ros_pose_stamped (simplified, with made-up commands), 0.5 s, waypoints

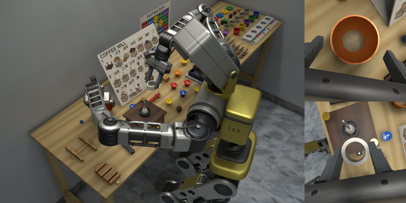R 342 -54 238, 15 43 -89, 94 -33 0, 47. L 567 52 100, 19 -41 -89, -91 -42 0, 110. Base. Camera -89 894 1140, 30 -65 -70, -91 -41 0
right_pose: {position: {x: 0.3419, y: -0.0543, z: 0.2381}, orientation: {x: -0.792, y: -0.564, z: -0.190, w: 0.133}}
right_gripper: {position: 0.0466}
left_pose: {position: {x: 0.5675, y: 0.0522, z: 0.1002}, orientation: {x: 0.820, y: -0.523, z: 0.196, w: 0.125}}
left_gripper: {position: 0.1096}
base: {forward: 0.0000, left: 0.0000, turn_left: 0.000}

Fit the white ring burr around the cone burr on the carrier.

right_pose: {position: {x: 0.3415, y: -0.0154, z: 0.2374}, orientation: {x: -0.774, y: -0.589, z: -0.184, w: 0.142}}
right_gripper: {position: 0.0366}
